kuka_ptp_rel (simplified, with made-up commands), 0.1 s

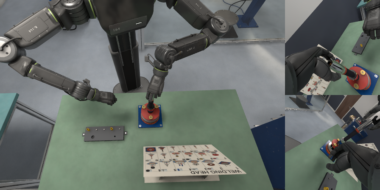R joints 83 74 -124 121 94 -25 -43, 348 -220 204, 0 0 -100, 25 97 0, 14, tips 13 26 104, 20 53 105, 5 52 105, -9 34 55, -18 33 50. L joints 69 32 -80 117 50 -67 42, 455 -14 329, -1 -1 -100, -72 70 0, 42, tips 12 -12 105, 20 -66 105, 5 -66 105, -8 -34 56, -18 -33 50. Torso joints 857. Base. Camera 741 -161 936, -44 15 -89, 37 93 -2

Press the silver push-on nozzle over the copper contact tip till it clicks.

R: GRIP(14.1)
L: PTP_REL {A1 2.55, A2 0.62, A3 0.60, A4 0.87, A5 2.83, A6 -0.94, A7 0.22}
L: GRIP(42.3)
